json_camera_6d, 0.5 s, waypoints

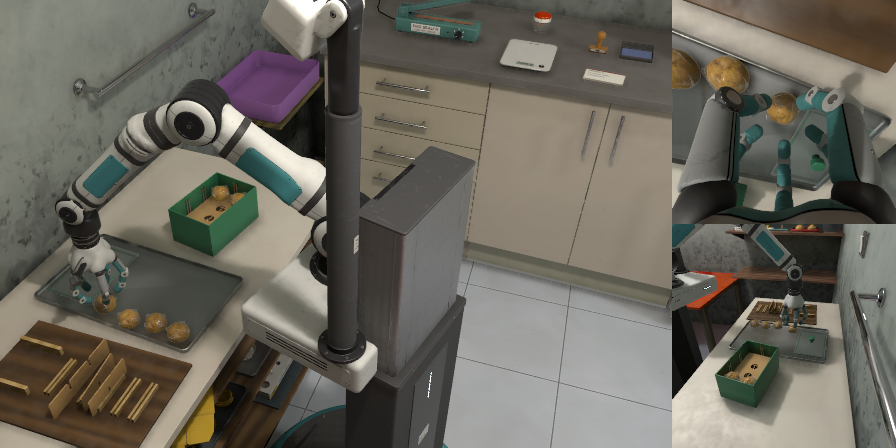R -559 157 1677, 0 79 62, -55 -51 66, 58, tips 0 -37 147, 35 -11 146, 22 30 147, -21 30 146, -35 -11 147. Base. Camera 1223, 0 -79 -62
{"arm": {"position": [-0.559, 0.157, 1.677], "rotation": [-0.834, 0.339, -0.435, -0.551, -0.514, 0.657], "gripper": 0.058, "thumb": [0.000, -0.037, 0.147], "index": [0.035, -0.011, 0.146], "middle": [0.022, 0.030, 0.147], "ring": [-0.021, 0.030, 0.146], "little": [-0.035, -0.011, 0.147]}, "base": [0.000, 0.000, 0.000]}

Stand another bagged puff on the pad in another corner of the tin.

{"arm": {"position": [-0.558, 0.163, 1.683], "rotation": [-0.829, 0.348, -0.437, -0.559, -0.516, 0.650], "gripper": 0.051, "thumb": [0.000, -0.034, 0.146], "index": [0.032, -0.010, 0.145], "middle": [0.020, 0.027, 0.146], "ring": [-0.019, 0.027, 0.145], "little": [-0.031, -0.010, 0.146]}, "base": [0.000, 0.000, 0.000]}
